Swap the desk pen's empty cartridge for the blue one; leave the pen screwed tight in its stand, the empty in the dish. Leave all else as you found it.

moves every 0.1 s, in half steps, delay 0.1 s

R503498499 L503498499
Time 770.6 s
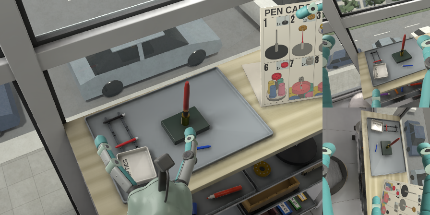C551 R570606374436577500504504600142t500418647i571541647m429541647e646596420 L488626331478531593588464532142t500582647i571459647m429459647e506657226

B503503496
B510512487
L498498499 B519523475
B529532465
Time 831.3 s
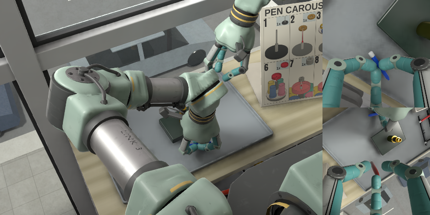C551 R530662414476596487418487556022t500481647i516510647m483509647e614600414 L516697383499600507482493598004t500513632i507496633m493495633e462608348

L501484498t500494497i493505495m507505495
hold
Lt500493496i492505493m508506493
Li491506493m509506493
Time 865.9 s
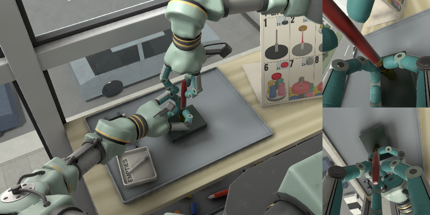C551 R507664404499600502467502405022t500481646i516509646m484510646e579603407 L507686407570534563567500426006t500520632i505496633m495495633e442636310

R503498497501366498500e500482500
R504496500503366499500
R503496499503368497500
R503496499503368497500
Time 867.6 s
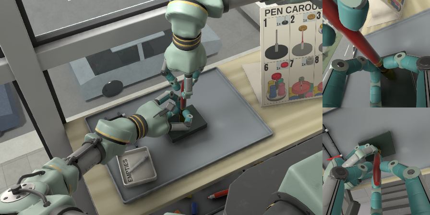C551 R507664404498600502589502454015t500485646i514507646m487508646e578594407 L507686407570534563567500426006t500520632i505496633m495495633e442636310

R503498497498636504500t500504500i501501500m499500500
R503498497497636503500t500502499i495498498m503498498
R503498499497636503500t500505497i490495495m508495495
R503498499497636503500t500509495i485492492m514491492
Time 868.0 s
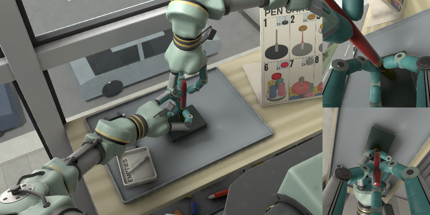C551 R507664404498600502522502402012t500488647i514507647m487508646e579600408 L507686407570534563567500426006t500520632i505497633m495496633e441636310

R503498499498636504500
R503496497498636504500t500509495m513493493
R503498497497636503500i486495493m512493493
R503498499497636503500e492538492
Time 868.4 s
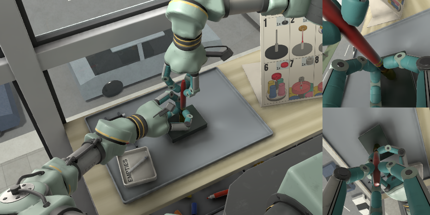C551 R507664404498600502438500421009t500488646i512505646m489507646e579605407 L507686407570534563567500426006t500520632i505496633m495495633e441636310

R503498499497636503500
R503496499498628504500
R503498499499588502500
Ri484498493m509489494 Lm522515474
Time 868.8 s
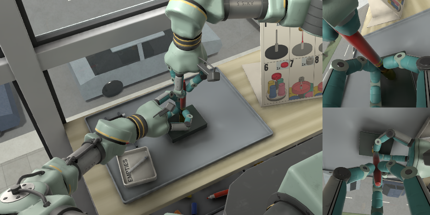C551 R507664404498600502400498496009t500489646i513504646m491509645e579612406 L507686407570534563567500425006t500520632i505496633m495495633e442636310

hold
Ri483500492m506487494
hold
R503496499t500506497i488497495m505490496
Rt500502499i495500499m502497499
Rt500499500i501501500m500501500
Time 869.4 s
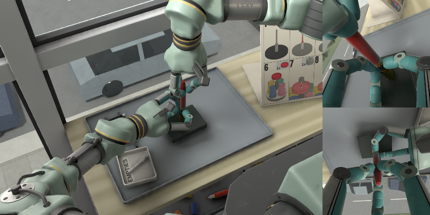C551 R507664404498600502401498514009t500488646i514502646m491509645e578613406 L507686407570534563567500425006t500520632i505496633m495495633e442636310

Rt500498500i501502500m498502500
R503496499t500497500i503502500m497502500
Rt500496500i504503500m496502500
Rt500494500i503505500m494501500
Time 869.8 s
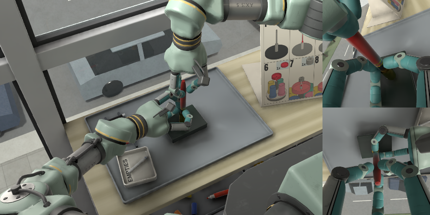C551 R507664404498600502401498514014t500486646i516503646m490511646e578612406 L507686407570534563567500425006t500520632i505496633m495495633e442636310

Rt500495500i502505500m494499500
Ri500505500
Rm497499501
Rt500495501i503504501m495501501 Lt500484490i480512480m518512481
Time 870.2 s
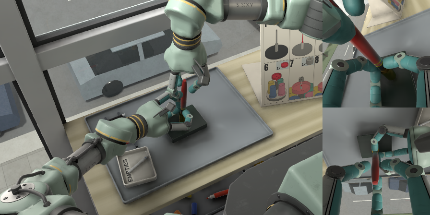C551 R507664404498600502401498514024t500480646i518508646m484511646e578612406 L507686407570534563567500426006t500520632i505496633m495495633e442636310

R503496497 L503498499t500494497i492505494m507505494
R503494497i503502500 L503500499t500501500i501500500m499500500
R503488499500496500500m498501500 Lt500502500i501499500m498499500
R503480499500492500500 Lt500503500i502499500m497498500
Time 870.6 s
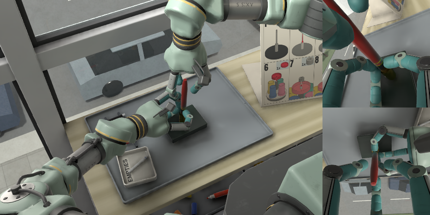C551 R507663404498600502401498514032t500475647i521512647m479512647e578612406 L507687407570534563567500426009t500522633i506496634m494495633e442636310

R504464500500484500500 Lt500504499i503498499m497498499
R504448500500476500500 Lt500511500i517491498m486492499
R504438500502470501500 L498494495t500514504i523488497m481490499
R506436496500468500500 L492488488t500509503i518491499
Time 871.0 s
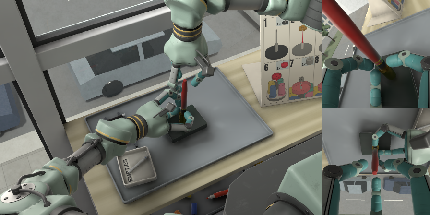C551 R507657404498600502400498502033t500475647i521512646m478513647e578608407 L507687407570534563567500426026t500529633i514491633m486491633e442637310

R519440486501474498500 L479482476t500501500i509495500e483476489
R533444479501482498500 L473478467t500496498i502499501e476466484
R547454470500490500500 L465470459t500496498e470458473
R550462469 L466464451
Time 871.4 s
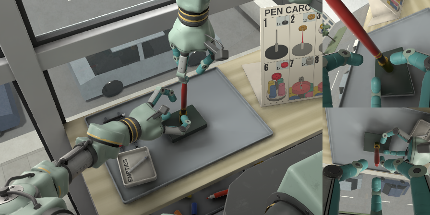C551 R511646401499600502401499486033t500475647i521512646m478513647e580599408 L502684402570534563567500426048t500533634i527484632m473484632e439633307

R543474475 L467462449
R529482482 L472464452m500501500
R515490489 L480472464
L488482476
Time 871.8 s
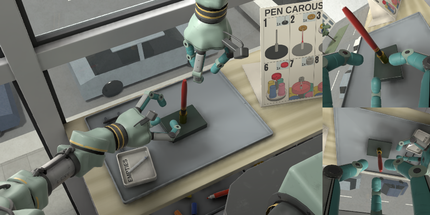C551 R518642397498600502401498485033t500475647i521512646m478513647e586596410 L496678393570534563567500426047t500532633i527484633m473484632e433626299

L496490490
L500494496
hold
hold
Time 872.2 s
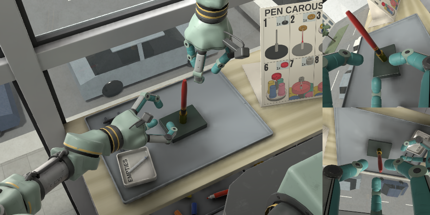C551 R518641397498600502401499485033t500475647i521512646m478513647e586596410 L494676391570534563567500426047t500531633i527484633m473485632e431623296

hold
hold
R503498499
hold
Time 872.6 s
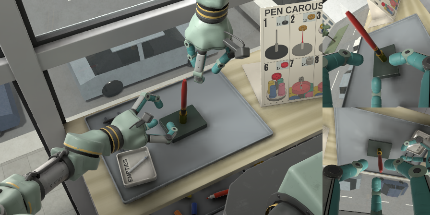C551 R518641397498600502401499485033t500475647i521512646m478513647e586596410 L494676391570534563567500426047t500531633i527484633m473485632e431623296

hold
hold
hold
hold
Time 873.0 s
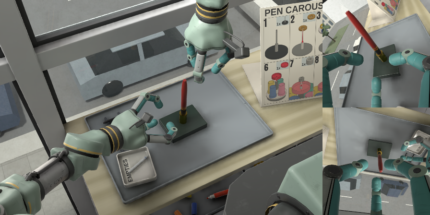C551 R518641397498600502401499485033t500475647i521512646m478513647e586596410 L494676391570534563567500426047t500531633i527484633m473485632e431623296

done
